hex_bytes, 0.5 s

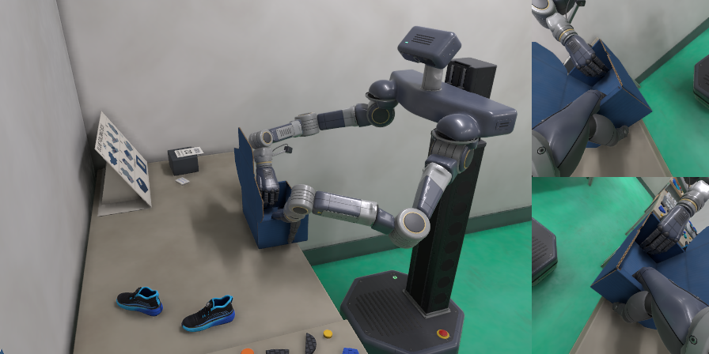R -1 814 1372, -9 99 9, 30 11 -95, 3, tips 15 38 124, 19 56 125, 5 56 125, -12 55 121, -27 53 108. L 58 812 1149, -7 100 -1, 27 1 -96, 15, tips 15 -37 124, 21 -67 125, 4 -68 125, -12 -67 121, -28 -68 110. Base. Camera 816, -1 46 89, 100 2 0

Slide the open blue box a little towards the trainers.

800800800800800800FFF7FD7F280D8008008008008008007FD80E8048008008008097FF86F800800800C7A80184580380080F80380080080080080D80080080E800800800800
